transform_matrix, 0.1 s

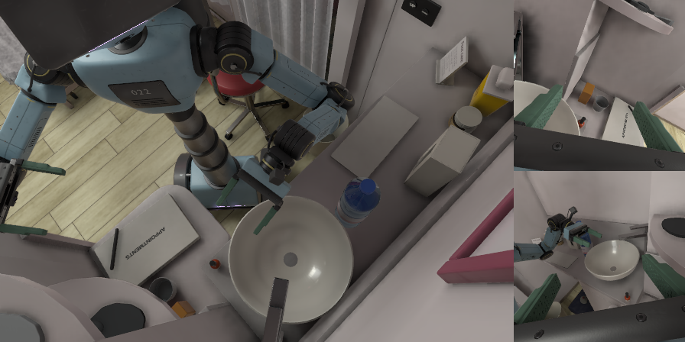R 406 -112 549, 12 94 -31, 99 -13 1, 110. L 417 239 394, 69 -63 -34, -60 -77 22, 95. Camera 574 364 1134, -33 -11 -94, 2 99 -12
right matrix: 0.033 0.992 0.125 0.406 0.304 -0.129 0.944 -0.112 0.952 0.007 -0.305 0.549; gripper: 0.110
left matrix: 0.400 -0.600 0.693 0.417 -0.056 -0.771 -0.635 0.239 0.915 0.215 -0.342 0.394; gripper: 0.095

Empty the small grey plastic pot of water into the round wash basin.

right matrix: 0.033 0.992 0.124 0.406 0.303 -0.128 0.944 -0.112 0.952 0.007 -0.305 0.549
left matrix: 0.416 -0.602 0.681 0.435 -0.102 -0.775 -0.623 0.204 0.904 0.190 -0.384 0.359
